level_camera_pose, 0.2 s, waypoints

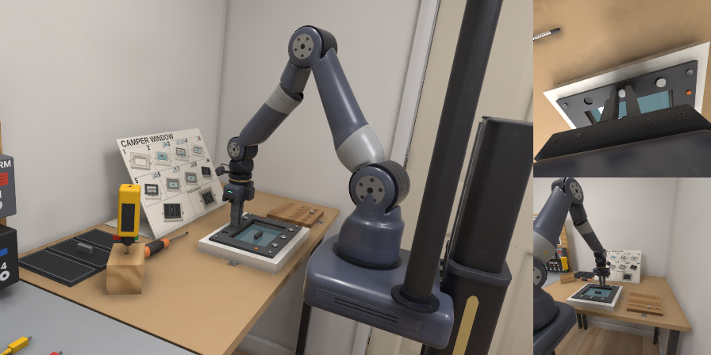R -44 430 1093, 1 100 -1, 39 0 92, 14. Base. Camera 481, 3 25 97, 99 -11 0
R489607523501600499539500592014 B500500500

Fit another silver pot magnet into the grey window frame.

R489608523500600500539500592026
